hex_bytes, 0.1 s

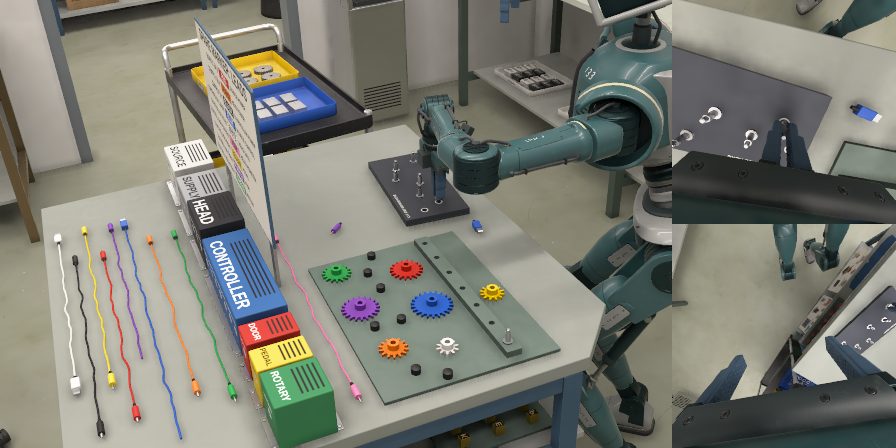R 382 634 1999, 0 100 0, -39 0 -92, 110. L 162 940 1651, 0 100 0, 31 0 -95, 9. Base. Camera 986, -4 52 85, 100 8 0

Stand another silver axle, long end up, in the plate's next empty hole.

80080080080080080000080180081D800800800FFF800800800
